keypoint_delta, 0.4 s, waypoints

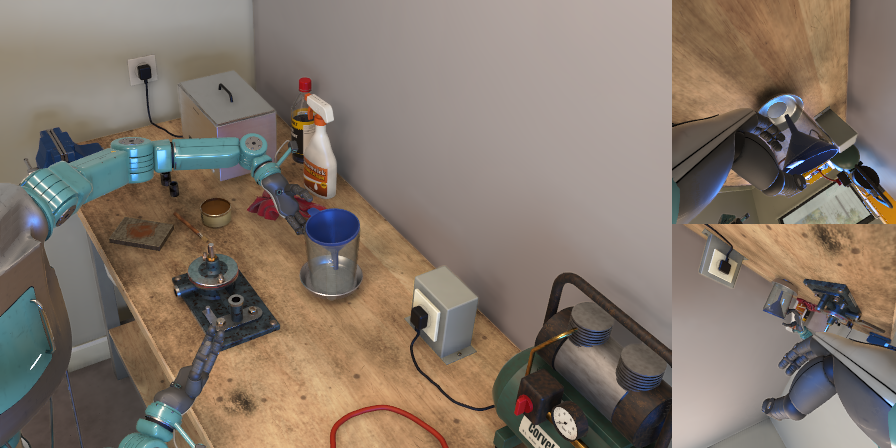R -193 1047 1044, 41 -85 35, 12 42 90, 50, tips 15 14 124, 21 79 125, 4 79 125. L -33 1104 1517, 60 -24 -76, -12 -97 22, 56, tips 15 -14 124, 17 -90 123, 4 -79 125. Camera 1269, 1 60 80, 100 -2 0

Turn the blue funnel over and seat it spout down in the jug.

R500500500t500500500i500500500m500500500 L495500505501505498500496500t500500500i503510502m500500500
